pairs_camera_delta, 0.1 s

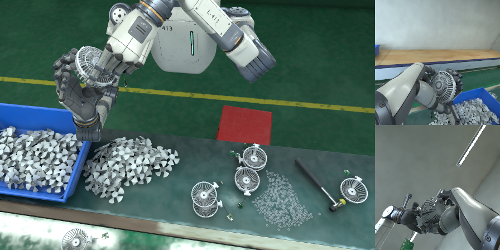R -199 -118 584, 72 -38 -58, -69 -45 -57, 78, tips 15 4 125, 22 97 125, 4 97 125, -13 89 122, -28 91 108. L -182 -127 572, -69 40 61, 13 -76 64, 68, tips 16 10 123, 15 -103 125, 6 -44 71, -10 -41 63, -22 -40 57. Camera 1006, -5 -51 -86

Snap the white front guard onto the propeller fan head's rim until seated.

R: position x=+0 y=+0 z=+0 grip=-15 thumb thumb_x=+4 thumb_y=+54 thumb_z=-14 index index_x=-2 index_y=-34 index_z=-1 middle middle_x=+1 middle_y=-18 middle_z=-1 ring ring_x=+1 ring_y=-3 ring_z=+0 little little_x=+0 little_y=+0 little_z=+0 | L: position x=+0 y=+0 z=+0 grip=+1 thumb thumb_x=+0 thumb_y=+0 thumb_z=+0 index index_x=+0 index_y=+0 index_z=+0 middle middle_x=+0 middle_y=+0 middle_z=+3 ring ring_x=+0 ring_y=+0 ring_z=+4 little little_x=+1 little_y=+0 little_z=+2
